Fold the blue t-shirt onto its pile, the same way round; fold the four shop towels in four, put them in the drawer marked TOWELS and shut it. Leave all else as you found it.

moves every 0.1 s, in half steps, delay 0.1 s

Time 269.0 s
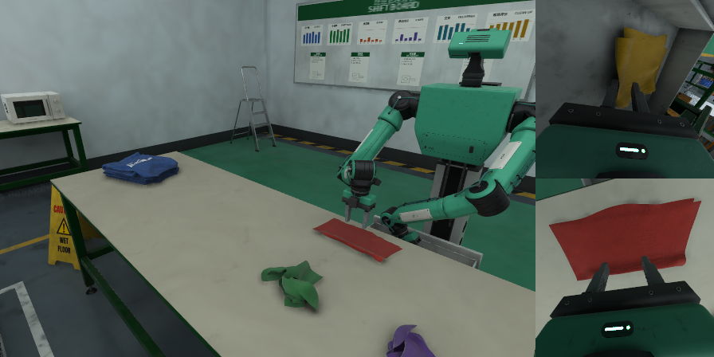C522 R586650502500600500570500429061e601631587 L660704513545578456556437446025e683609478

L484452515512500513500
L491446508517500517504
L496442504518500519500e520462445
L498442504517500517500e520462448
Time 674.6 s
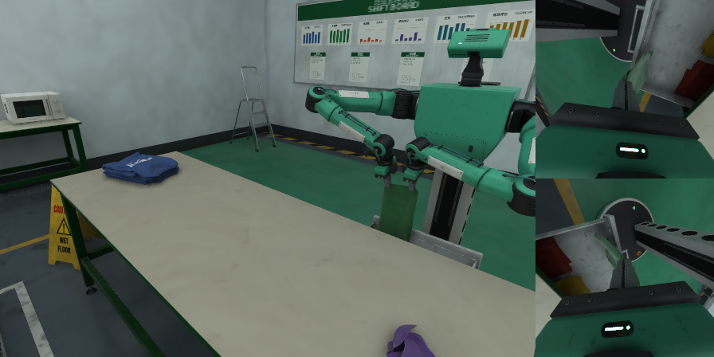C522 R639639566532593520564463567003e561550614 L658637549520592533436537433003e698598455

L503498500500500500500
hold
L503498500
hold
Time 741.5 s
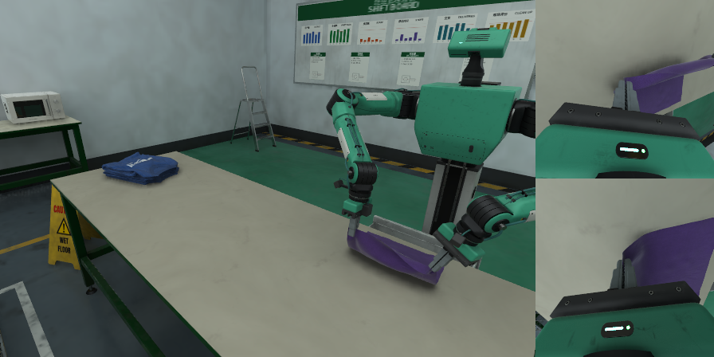C522 R575644471490599490568514572002e577547561 L621645426464592517459468586002e731576433

L500502500
hold
hold
hold
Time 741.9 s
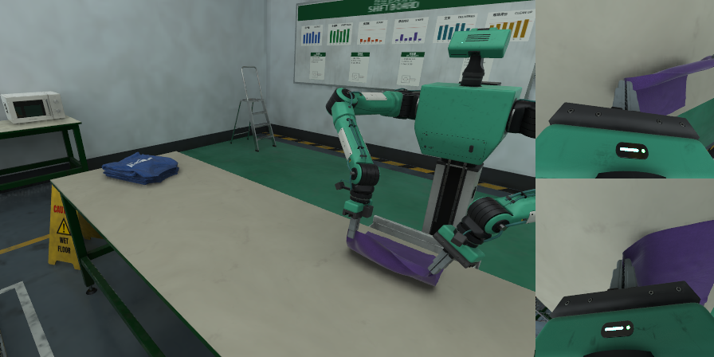C522 R574644471488599488568517571002e577547561 L621645426462591515460469586002e732577433

hold
R501498501
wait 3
R504502507496500504500 L506500506497500503500
R510506513493498507500e491508514 L511504512494500506500
R516506520488498511500e484512526 L521508519490500510500
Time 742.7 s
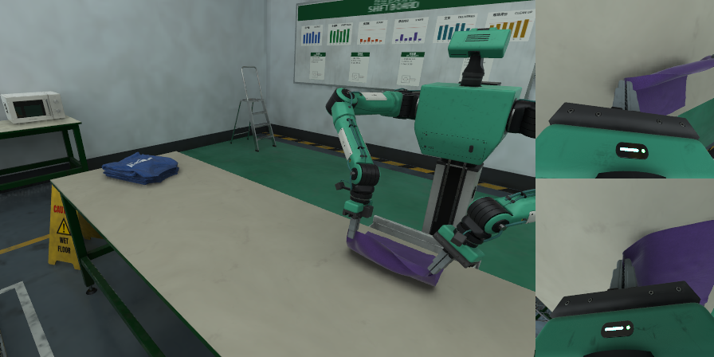C522 R575645472486598486568520571002e576547562 L622646426460591513460470587002e734577432

R521508527485496514500e479516533 L523510525488500511500
R523510530484496515500e481516532 L526510528487500512500
R523510527483496514500 L526508528487500512500
R525510529484498512500 L528510529487500512500
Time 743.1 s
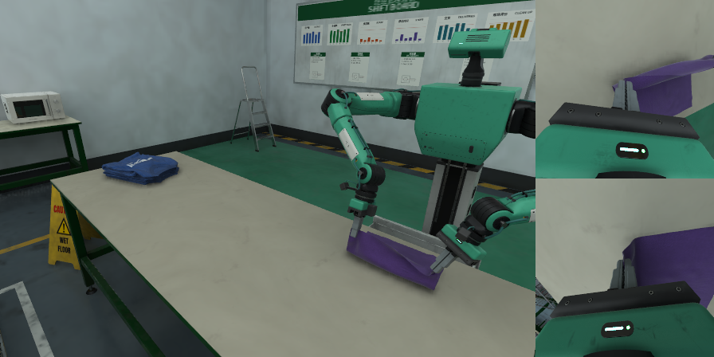C522 R579647477477594475563534570002e572548570 L627648431453588505463475589002e743578431

R526510530487498512500e488516522 L529510530488500511500
R526510533487500512500e484536529 L530510532490500510500
R526510533487500512500 L532508533490500510500
R526510533487500512500 L530508535488502511500
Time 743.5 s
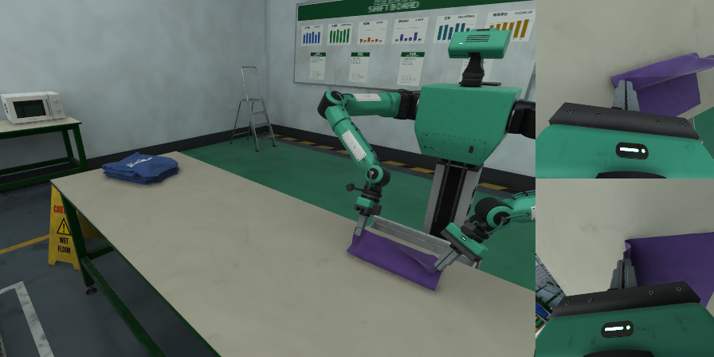C522 R585650484468588465558548566002e569553575 L633650439446584497465480591002e752579431

R527512535487500512500 L530512535488500511500
R526508533485500514500 L529510533488500511500
R526512533484500512500 L529510533490500510500
R526512533486500511500 L529512533491500508500
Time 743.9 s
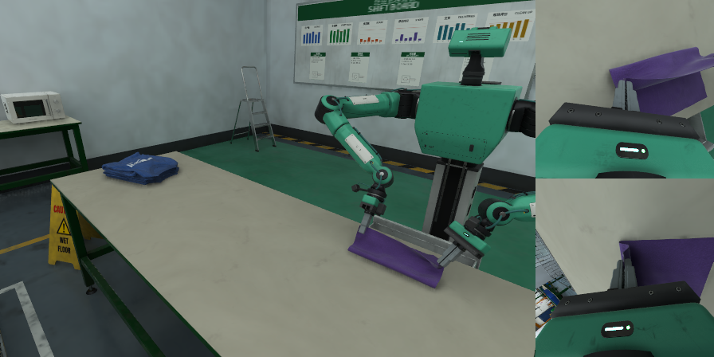C522 R590652490461581457554558561002e567558579 L639653445440579492466484593002e759583433

R527514535487500512500 L527514532490500510500
R529514533487498512500e500532506 L527514532490500510500
R527516532487500512500e501534501 L529514530491500511500
R527516532487500512500 L527516532493500510500
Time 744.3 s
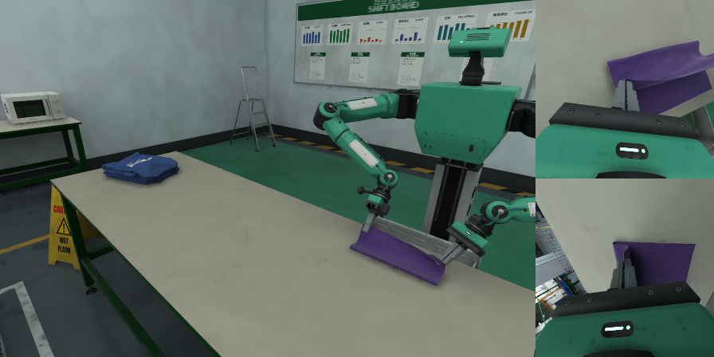C522 R596656497454572448548570554002e567565581 L646657452434574486467489594002e767590435

R527514532488500511500e502552514 L526516530493500507500
R525516532490500510500e501558524 L525514529493500504500
R521516527491500508500e504552518 L521514527496500504500
R516512520493500507500e504534507 L518512522496500504500
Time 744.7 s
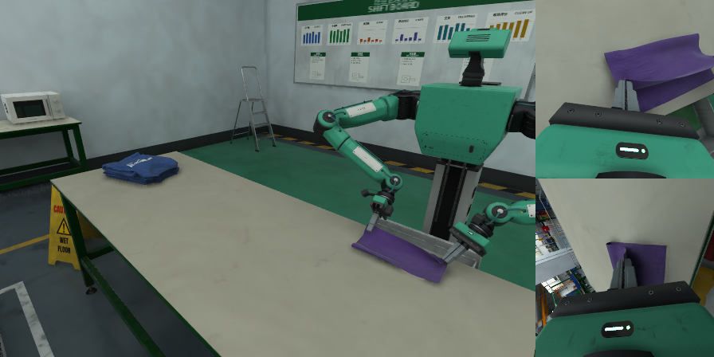C522 R602659504449564443543577548002e568576585 L651660458431570483468491594002e772595438

R514506515494500506500e503520503 L512508516
R508502509e503510500 L507504507
Re501502499 L503500503
hold
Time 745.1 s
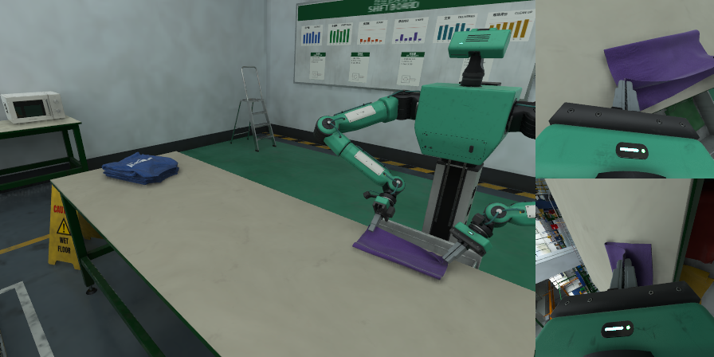C522 R603660505447562441541579546002e568579585 L652661460430569482468492594002e773596440

hold
hold
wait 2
R500500503 L501498504494504500500
R501500504499500501500 L503500506490510498500
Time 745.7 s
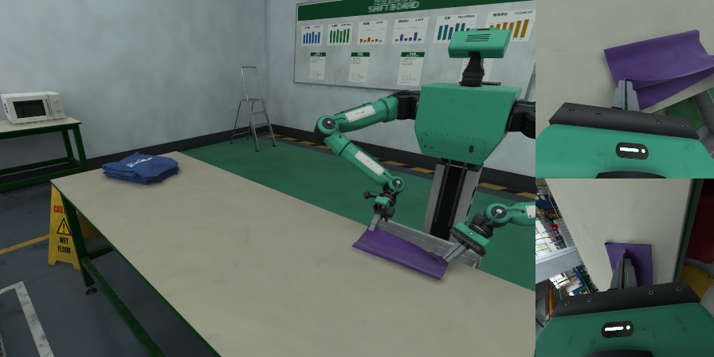C522 R603660505447562441541579546002e568579585 L652661460430569482469494595002e773596440

R503502506 L506500506487516495500
R504502504499500501500 L506500506483520494500
R504502504497500503500 L506500506482522492500
R503502506 L507502507482522492500
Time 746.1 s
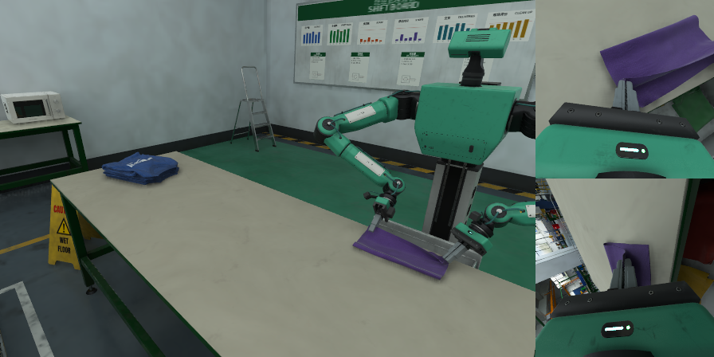C522 R604661506447560441540580545002e569580585 L653662461430570484482505598002e772594438

R504502507499500501500 L507500507483522494500
R504502507499500501500 L505502509482522495500
R504502507497500503500 L507502507480524494500
R503500506 L507502507482524492500
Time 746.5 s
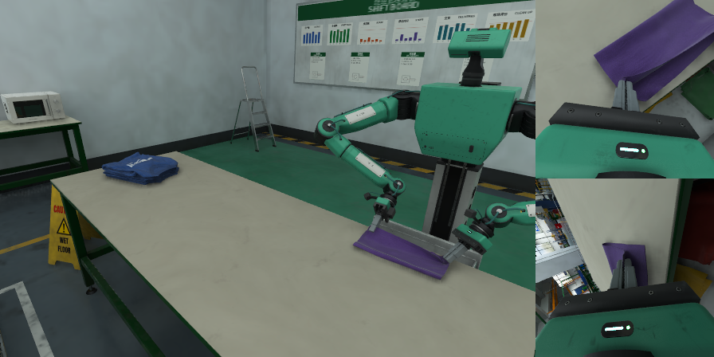C522 R605662507446559440539581544002e569582585 L655663462431571486502521598002e771590437

R504500504499500501500 L507500507483522494500
R504502504497500503500e500516511 L505500509483522494500
R504502507e501524518 L507500507482522492500
R503502509e501522518 L505500509482522492500
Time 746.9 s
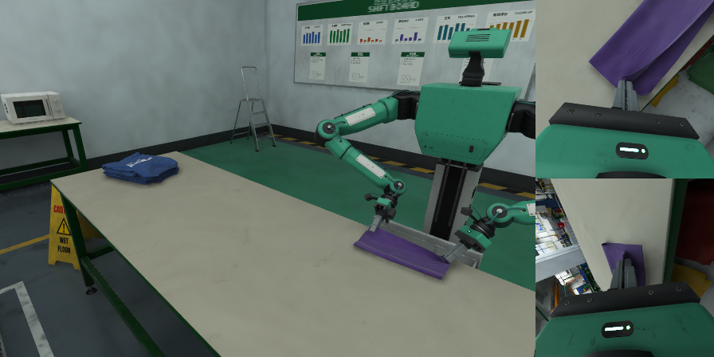C522 R605663508445557439538582543002e569585587 L656663464432572488516531594002e770587435

R503500506497500500500 L507502507483520494500
R504502504496500501500 L506502506485518495500
R503500503 L504500504489514497500
L504500504492510497500
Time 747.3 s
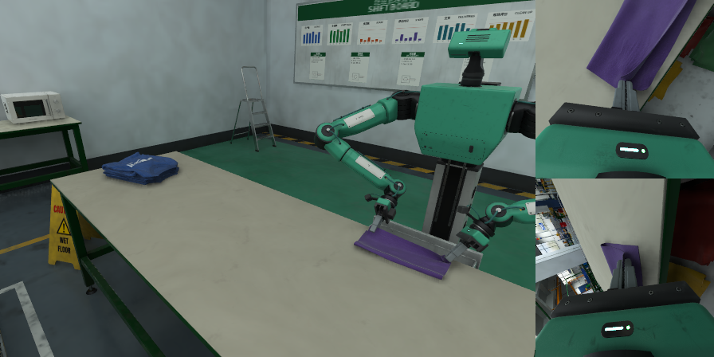C522 R606663508445556438537583542002e570587588 L657663465433574489530540586002e768584434

R500498503 L503498503496506498500
hold
hold
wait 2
R500498503500500500507 L501498501500500500510
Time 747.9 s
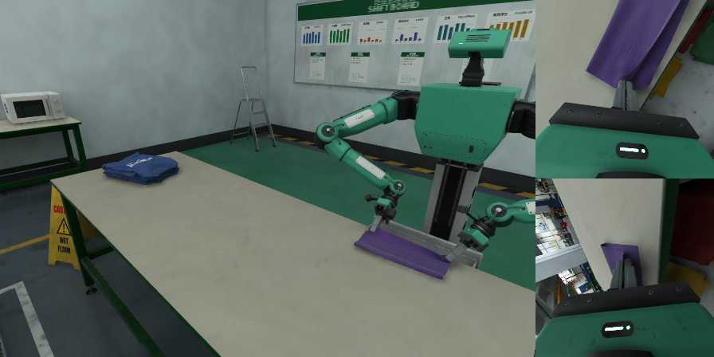C522 R606663508445556438537583542002e569587588 L657663465433574490532541585002e768584434

R501496504500500500512 L501496501500500500516
R503496503 L499494501
R503496503 L498494504
R507498507 L504496510499500499500
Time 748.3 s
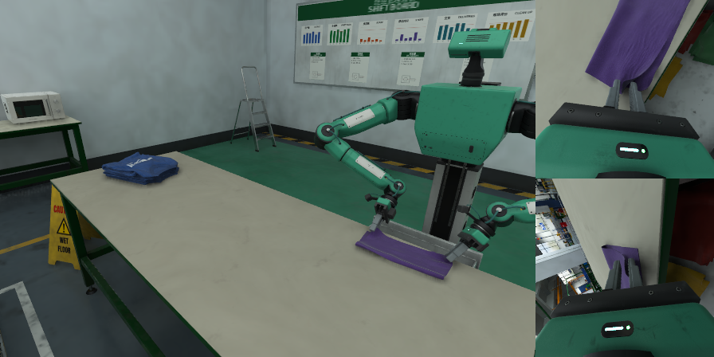C522 R606663509445556438537583542014e569587589 L657663465433574490532541585018e768583434

R511498514501500499503 L509498519
R516496520503500497500 L515498530499498499500
R521494525503500497500 L520496536499498499503
R522492523503500497500 L519496534497498500500
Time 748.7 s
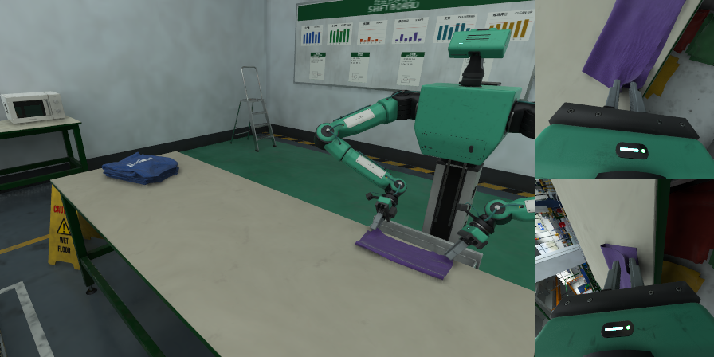C522 R608662511446558439538582543017e569588590 L659663469434574489532541585018e768585434

R519492520506500497505 L516496529499496499500
R514492515509500495500e497488497 L512494519503490494500
R511492512510500490500e494480497 L510492510509484492503
R510488510513500488500 L508490509514480489500
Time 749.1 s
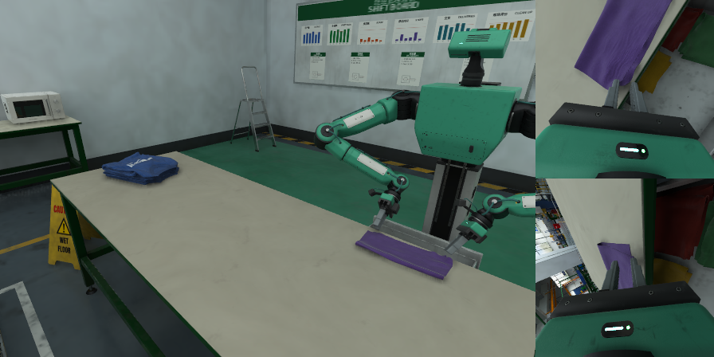C522 R612661515448562442541578547022e569586590 L662662474437576486528539587024e768586435

R511484509515500486504 L510486507516478488500
R511480509515500486500 L508480506516476488500
R510478507513500488500 L510476504516476488504
R508476506515500486500 L510472504516476488500
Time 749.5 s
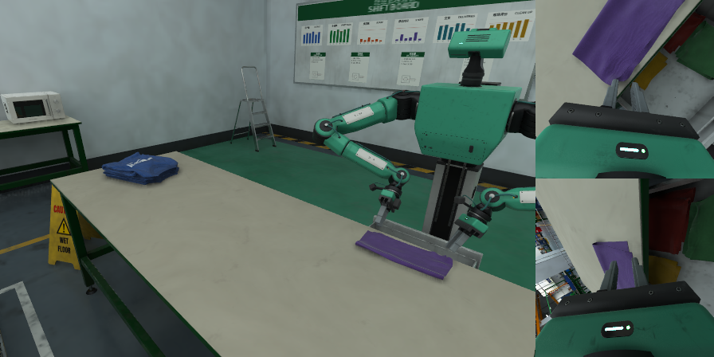C522 R614657517455574450549567555026e567581591 L664658475447584486514525596028e765584434

R508474506515500486503 L508470503516476488500
R508472506514500489500 L508470500514478489500
R507476504513500490500 L508472500512482489500
R504480502509500492500 L507476502509484492500
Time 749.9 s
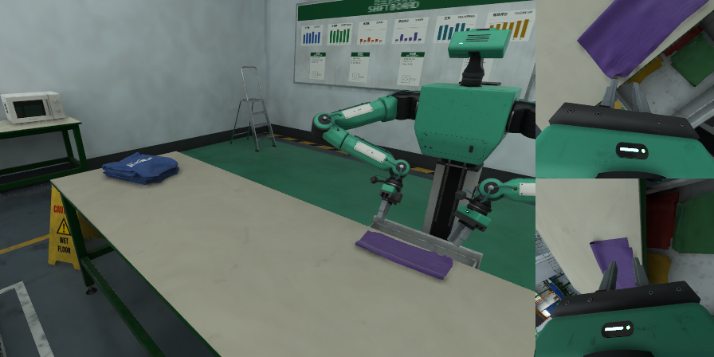C522 R616652518462582458554557562029e565575591 L666652475456589487499514599028e764581432

R504484502506500494500 L504482502509488495503
R503490503503500497500 L504490502
hold
hold
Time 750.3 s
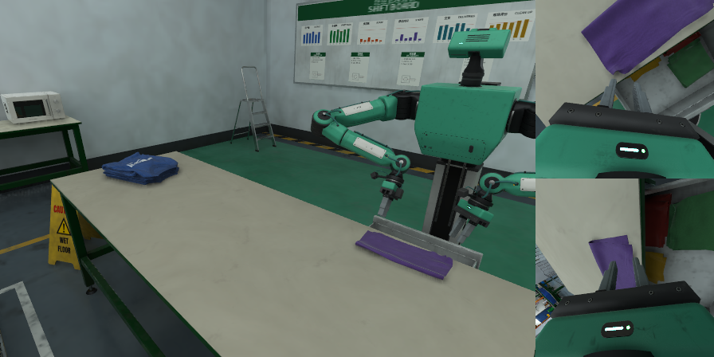C522 R616650518465585460556553564029e565573591 L666650475459591489494510599031e764580432

hold
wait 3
R507494496502506496503 L494496494500496497500
R516490491502514493504 L490492487502492493503
R523488484500520489500e509504469 L485488478506488489500
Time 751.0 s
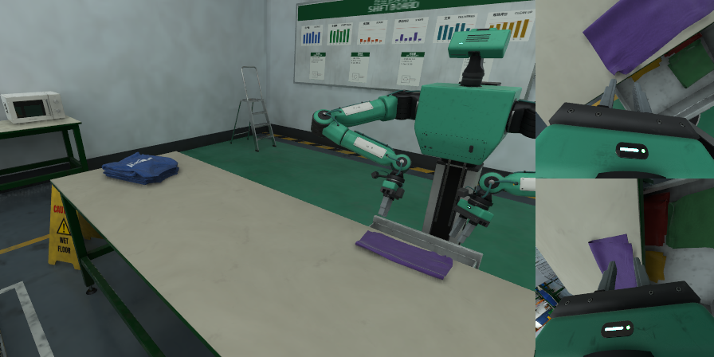C522 R618649517465586462560551561033e566573589 L665649473462592488492510599034e762579432

R529488478502524484500e512506464 L484486474509484486500
R532486475502526484500e514510462 L482486473509482486500
R532488475502528484504e515516464 L481488474509482486503
R532490475500528483500e516514465 L481488474507482485500
